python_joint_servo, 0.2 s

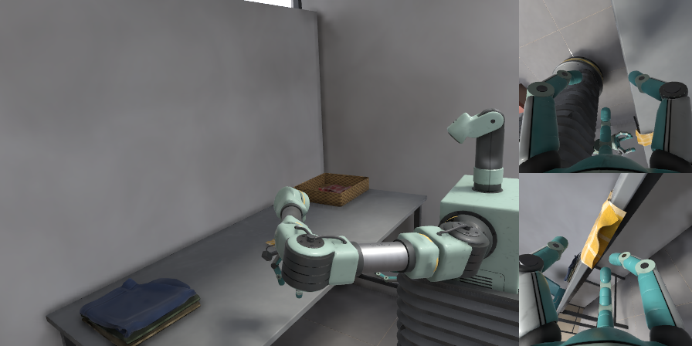R joints -28 17 -4 122 -165 1 -1, 406 -223 749, 98 21 0, 0 2 -100, 49, tips 0 -67 147, 13 7 147, -13 8 146. L joints 105 59 -94 115 -118 116 28, 427 301 936, 0 0 -100, 98 18 0, 76, tips 0 46 147, 40 -23 147, -41 -23 147. Torso joints 269. Base. Camera -118 1079 1492, 62 -75 -24, -78 -62 -8
right.servo_j([-0.497, 0.299, -0.061, 2.123, -2.879, 0.023, -0.023])
right.gripper.move(0.049)
right.move_thumb(0.000, -0.067, 0.147)
right.move_index(0.013, 0.007, 0.147)
right.move_middle(-0.013, 0.008, 0.146)
left.servo_j([1.832, 1.033, -1.646, 2.014, -2.059, 2.018, 0.488])
left.gripper.move(0.076)
left.move_thumb(0.000, 0.046, 0.147)
left.move_index(0.040, -0.023, 0.147)
left.move_middle(-0.041, -0.023, 0.147)
torso.move(0.269)
base.move(0.000, 0.000, 0.000)

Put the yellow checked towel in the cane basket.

right.servo_j([-0.480, 0.242, -0.055, 2.110, -2.888, 0.032, -0.068])
right.move_middle(-0.013, 0.008, 0.147)
left.move_middle(-0.040, -0.023, 0.147)
